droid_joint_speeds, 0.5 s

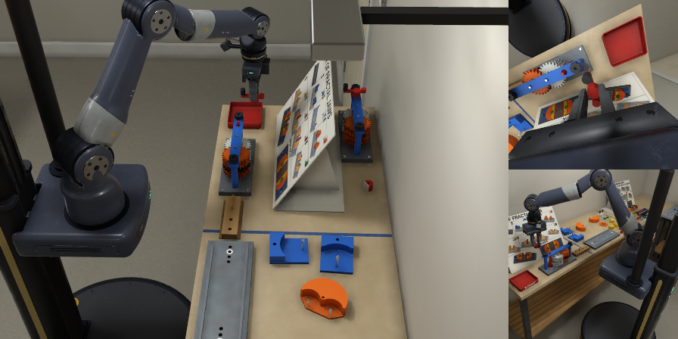R joints -43 44 65 0 71 50, 449 371 980, -1 0 -100, 12 99 0, 22. Torso joints 505. Base. Camera 527 -1120 2022, -4 75 -67, 100 4 -2

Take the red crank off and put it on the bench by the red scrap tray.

[-0.01, 0.29, -0.13, 0.00, -0.17, -0.21, 0.89, 0.000, 0.000, 0.000, 0.000]
